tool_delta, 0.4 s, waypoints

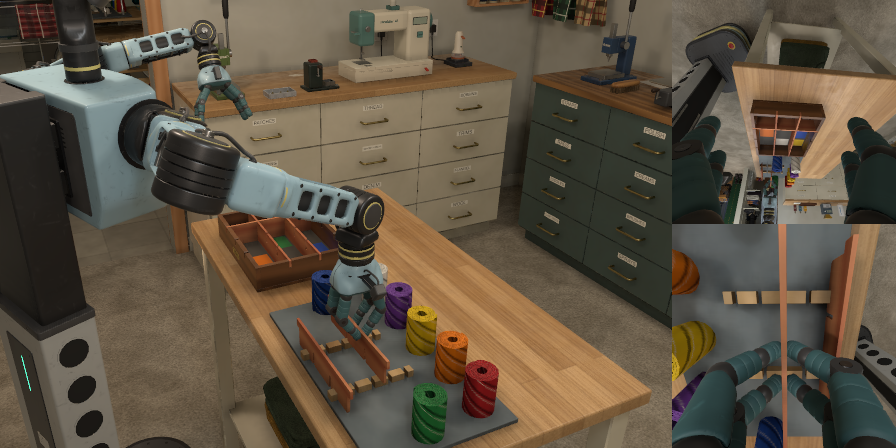R 32 652 942, 1 100 0, -91 1 -42, 0, tips 19 -7 130, 19 7 131, -19 8 131, -19 -7 131. L -300 498 1675, 24 88 -41, 87 0 50, 112, tips 19 66 131, 19 -66 131, -19 -66 131, -19 66 131. Base. Camera 748, 0 44 90, 100 0 0

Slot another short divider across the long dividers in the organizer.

R499500464500500500500t500517490i500474483m500473483r500526483 L500500500500500500500 B500500500
